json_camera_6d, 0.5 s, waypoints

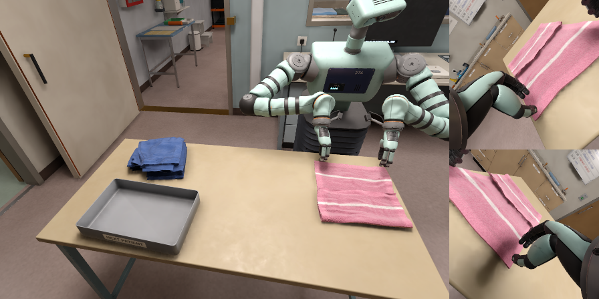R 378 25 940, 4 82 57, -12 57 -81, 24, tips 13 22 104, 18 57 105, 4 59 105. L 585 41 900, 4 82 58, 26 -56 78, 26, tips 13 -20 105, 17 -58 106, 4 -59 105. Base. Camera 653, -5 -80 -60
{"right": {"position": [0.378, 0.025, 0.940], "rotation": [0.992, 0.034, -0.121, -0.119, 0.574, -0.810], "gripper": 0.024, "thumb": [0.013, 0.022, 0.104], "index": [0.018, 0.057, 0.105], "middle": [0.004, 0.059, 0.105]}, "left": {"position": [0.585, 0.041, 0.900], "rotation": [-0.965, -0.121, 0.233, 0.260, -0.564, 0.784], "gripper": 0.026, "thumb": [0.013, -0.020, 0.105], "index": [0.017, -0.058, 0.106], "middle": [0.004, -0.059, 0.105]}, "base": [0.000, 0.000, 0.000]}

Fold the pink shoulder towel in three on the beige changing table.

{"right": {"position": [0.383, 0.051, 0.957], "rotation": [0.992, 0.034, -0.121, -0.119, 0.574, -0.811], "gripper": 0.026, "thumb": [0.013, 0.020, 0.105], "index": [0.018, 0.058, 0.106], "middle": [0.004, 0.059, 0.106]}, "left": {"position": [0.586, 0.070, 0.916], "rotation": [-0.965, -0.121, 0.233, 0.260, -0.564, 0.784], "gripper": 0.026, "thumb": [0.013, -0.019, 0.105], "index": [0.017, -0.058, 0.106], "middle": [0.004, -0.059, 0.105]}, "base": [0.000, 0.000, 0.000]}
